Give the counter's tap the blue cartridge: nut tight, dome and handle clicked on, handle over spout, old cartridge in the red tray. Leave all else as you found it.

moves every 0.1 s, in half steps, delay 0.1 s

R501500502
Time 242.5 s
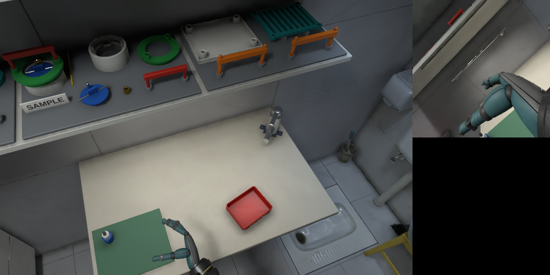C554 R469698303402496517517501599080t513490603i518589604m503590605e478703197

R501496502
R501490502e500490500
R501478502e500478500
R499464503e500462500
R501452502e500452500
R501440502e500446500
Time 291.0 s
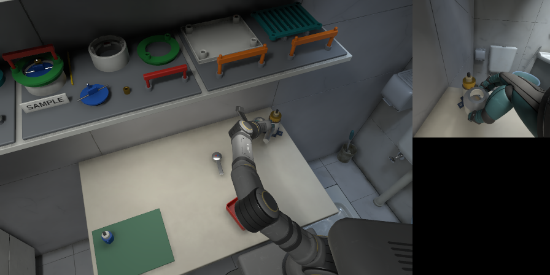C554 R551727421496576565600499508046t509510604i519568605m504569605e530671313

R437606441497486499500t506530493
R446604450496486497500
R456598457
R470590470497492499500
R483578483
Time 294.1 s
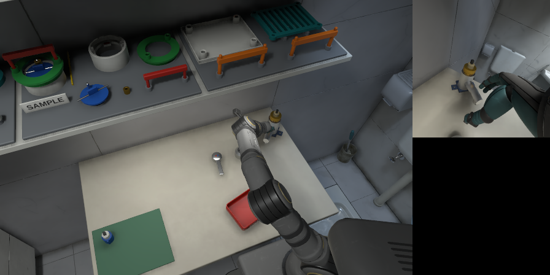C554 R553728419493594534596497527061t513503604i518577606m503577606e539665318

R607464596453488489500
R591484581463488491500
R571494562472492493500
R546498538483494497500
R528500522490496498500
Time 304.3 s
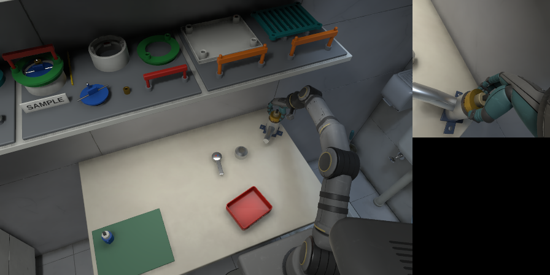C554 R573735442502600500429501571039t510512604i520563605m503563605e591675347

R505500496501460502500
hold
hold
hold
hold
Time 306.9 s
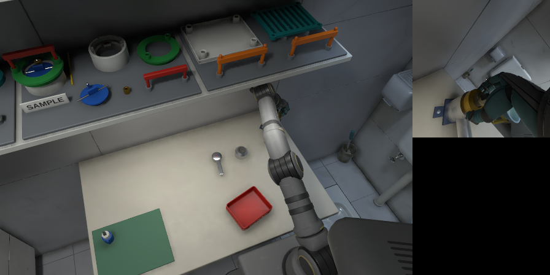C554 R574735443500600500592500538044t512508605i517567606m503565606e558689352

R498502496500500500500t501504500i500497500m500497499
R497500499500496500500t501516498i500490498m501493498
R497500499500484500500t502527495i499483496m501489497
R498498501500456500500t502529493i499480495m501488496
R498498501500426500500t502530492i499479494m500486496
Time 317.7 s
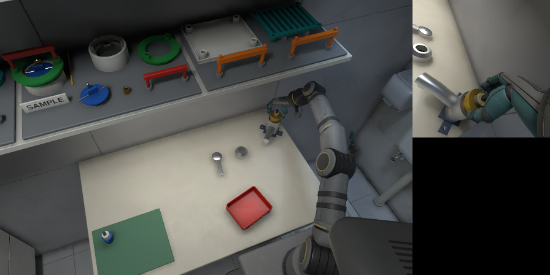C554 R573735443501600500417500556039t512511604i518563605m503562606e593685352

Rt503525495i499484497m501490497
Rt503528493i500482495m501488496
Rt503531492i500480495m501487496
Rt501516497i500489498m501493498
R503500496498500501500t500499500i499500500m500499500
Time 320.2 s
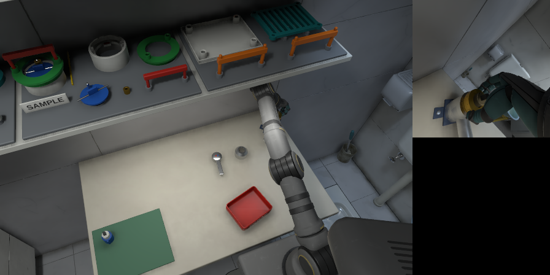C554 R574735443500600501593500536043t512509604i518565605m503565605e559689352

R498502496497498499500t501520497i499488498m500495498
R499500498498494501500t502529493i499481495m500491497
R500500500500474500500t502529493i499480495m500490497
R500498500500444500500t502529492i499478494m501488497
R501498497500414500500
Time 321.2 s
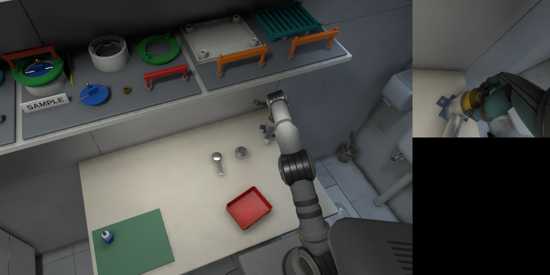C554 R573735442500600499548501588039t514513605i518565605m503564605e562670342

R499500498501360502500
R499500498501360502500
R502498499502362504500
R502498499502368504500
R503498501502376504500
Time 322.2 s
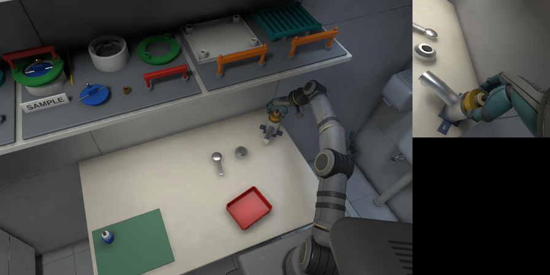C554 R573735442500600500415500553039t512512605i518564605m503563605e593686353

hold
Rt503529492i499481495m500490497
Rt501515498i500491498m500495499
R504500498500498500500t500499500i500500501m501500500
Ri500501500m501501500
R502500499500496500500t500498500i500501500m500501500
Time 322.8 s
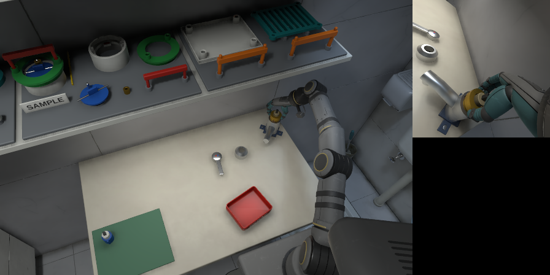C554 R573735442500600500414500551041t512512605i518565606m503565605e593687353

R500498500500516500500t500498500i500501500m500501500
R500498500500546500500t500497500i500502500m500502500
R500498500500576500500t500494500i500506500m500507500
R501500497500602500500t500496500i500505500m500506500
R501502497499620498500t500499500m500503500
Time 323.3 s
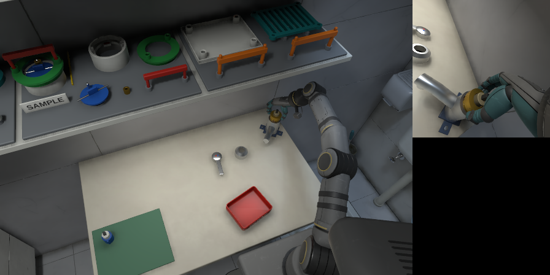C554 R573735442500600500424500565049t512507605i518569606m503569605e593680350

R501502497499632498500
R504500498500638500500
R503496501503642501500
R503492501504642500500i500499500e347510490
R502490504504644498500
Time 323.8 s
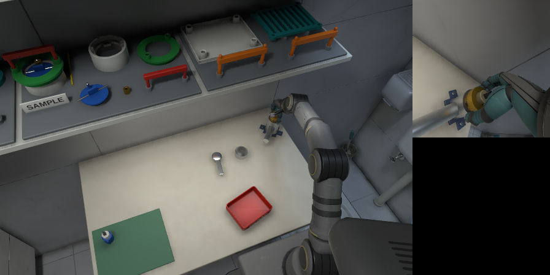C554 R573736442500600497499503600053t512506605i518572606m503572605e577666342

R499488503505642496500t500501500i500501500m500498500
R497490504504632494500t501504500i500497500m500495500
R495492503502616495500m500495500
R494496501500602496500t500504500m500495500
R495500498501576497500t500499500i500497500m500495500
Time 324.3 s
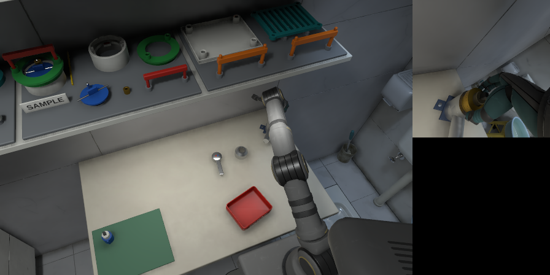C554 R574735442499600499578501562048t513509605i518570606m503568605e556678346

Rt500499500i500496500m500495500
R498504496499518498500i500495500m500499500
Ri500494500
R499500498498498501500t501507500i499495499m500497499
R499500498500494500500t501519497i499488497m500492498
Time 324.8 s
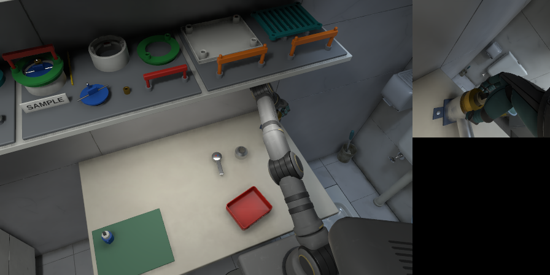C554 R574735442500600500594500534045t512508605i518566606m503565606e558691353

R498498501500472500500t502529493i499481495m500489497
R498498501500442500500t502528493i499480495m501489497
R499498498500414500500t502530492i499478495m501487497
R499500498501390502500t502529492
R499500498500376500500
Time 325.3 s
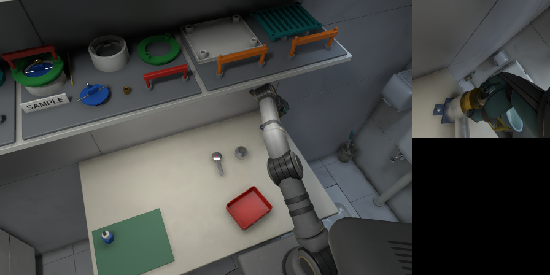C554 R574735442500600500584500554039t513512605i518564605m503563605e556682348

R498502496500366500500t502530492
R498502496500362500500
R498502496500360500500
R496500497500360500500
R498500496501360502500
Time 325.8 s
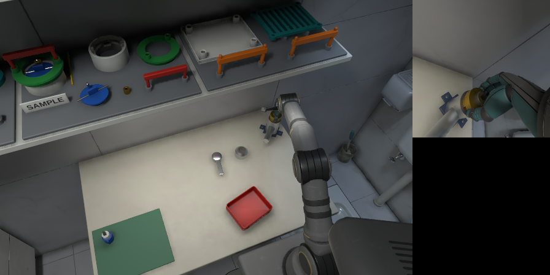C554 R574735442501600499513501599039t514513605i518565606m503563606e571666341

R499498498502362504500
R501498497500368504500
R502498499500376504500
R504498498500404504500
R503500496500440504500
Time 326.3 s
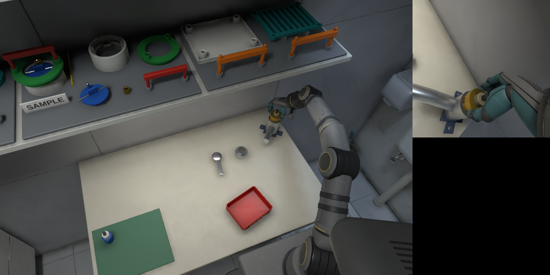C554 R573735442502600500431501572039t512512605i518564606m503563606e592677348

hold
hold
Rt501530491m501488496
hold
Rt501529492i499481495
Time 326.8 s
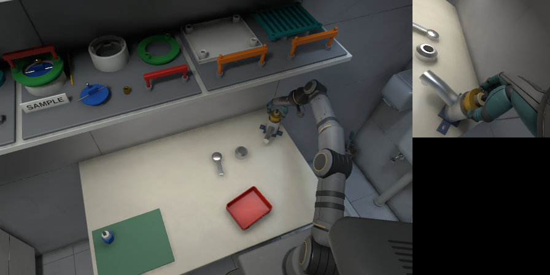C554 R573735442500600501414500552039t513512605i518564606m503563606e592687353

Rt501514498i500491498m500494498
R504498498500498500500t501500500i500500501m500499500
Rt501499500i500501500m500501500
R504498498500496500500t501498500i500501500m500501500
R502500499497516499500t500498500i500501499m500502500
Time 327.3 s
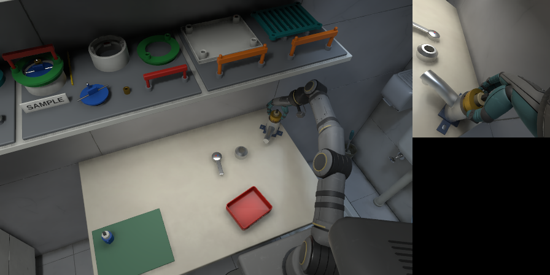C554 R573735442500600501414500551043t513510604i518566606m502565606e592687353

R500500500497546499500t500497500i500502500m500503500
R499500498500576500500t500495500i500507500m501508500
R501498497500602500500t500497500i500506500m501506499
R503500496500620500500t500499500i500503499
R503502496499634498500
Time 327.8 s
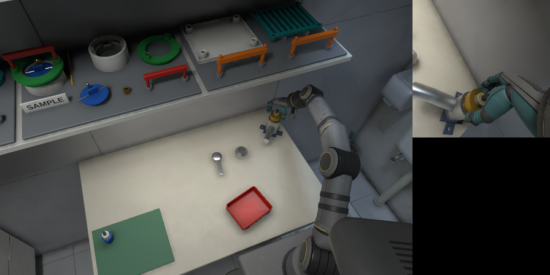C554 R573735442500600499439501580054t513506604i518573606m503572605e592676348

R504500498502640499500i500499500
R503498501502642499500
R503492501504642500500
R502490504504642498500t500501500m500499500
R499488503505642496500t500502500i500499500m500498500
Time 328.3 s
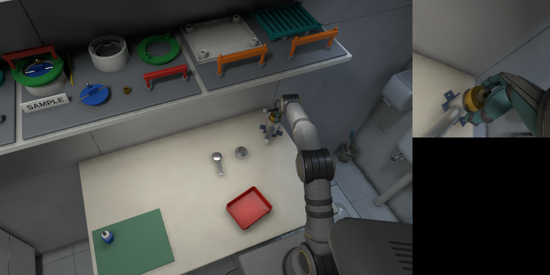C554 R574736442499600497527503596053t513506604i518572605m503572605e571666341

R497490504504632494500t500505500i500495500m500495500
R495494503502616495500t500505500m500495500
R495498503500602496500t500505500i500495500m500495500
R497500499501576497500t500499500i500495500m500495500
R498502496i500495500m500495500
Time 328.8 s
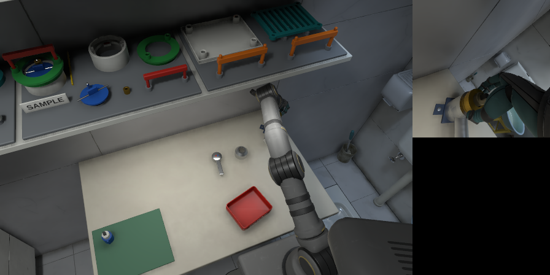C554 R574734443499600500589501546044t512510604i518567605m503566605e556682348

R500502496499518498500i500499500m500498500
R498502496t501510499i499495499m500498499
R499502498498498501500t502521497i499487498m500494499
R499500498498496501500t502530492i499480495m500491497
R500500500500474500500t502529493i499480495m500490497
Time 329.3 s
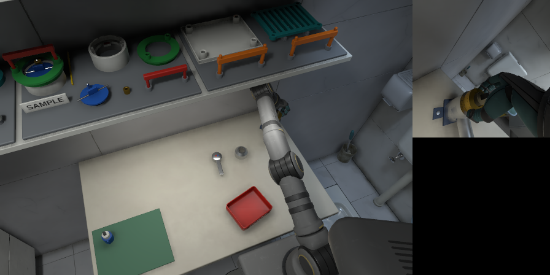C554 R573735442500600500594500535040t513512604i518565605m503565605e559690353

R500500500500444500500t502530492i499478494m501488497
R499500498500414500500
R499500498500390500500i499479495
R498502496500374500500
R498502496500366500500
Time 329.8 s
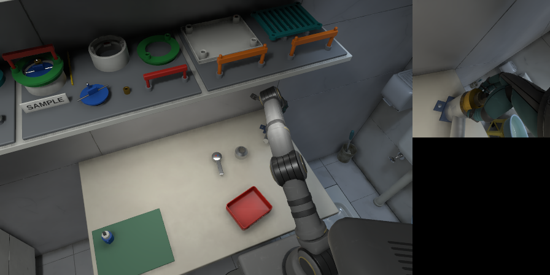C554 R574735442500600499570501572039t513512604i519564605m503563605e556677345

R498502496500362500500
R498502496500362500500
R499502498500360500500
R499500498501360502500
R499498498502362504500
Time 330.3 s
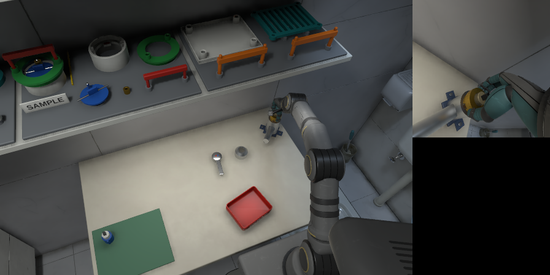C554 R573735442502600499486502599039t512513604i518565605m503565605e576666342

R502498499503368505500
R502498499500376504500
R502500499500402504500
R504500498
hold
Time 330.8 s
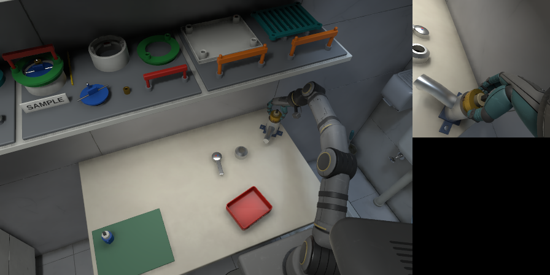C554 R573735442501600500419501558039t512512604i518564605m503563605e592681351

hold
hold
R504500498500498500500
hold
hold
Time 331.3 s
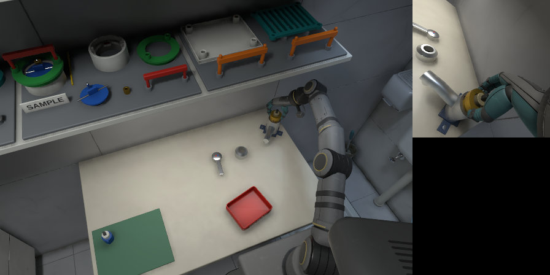C554 R573735442500600500414500552039t512512604i518564605m503564605e592687353

Rt503529492i499481495m500490497
Rt501514498i499490498m500495499
R502500499498498501500t500499500i499500500m501500500
Ri500501500m501501500
R502500499498502501500t500498500i500501500m500501500
R502498499500528500500t500498500i500501500m500502500
R502498499500558500500t500497500i500502500m500503500
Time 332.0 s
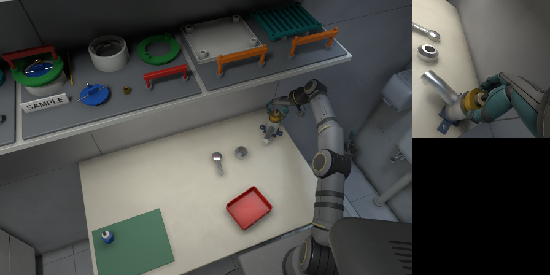C554 R573735442500600500414500551043t512510604i518566606m503566605e592688354

R501498497500586500500t500495500i500507500m500507500
R501500497500610500500t501497500i500506500m500505500
R501502497500626500500i499503500
R501502497500636500500t501500500
R504500498502640499500t500501500
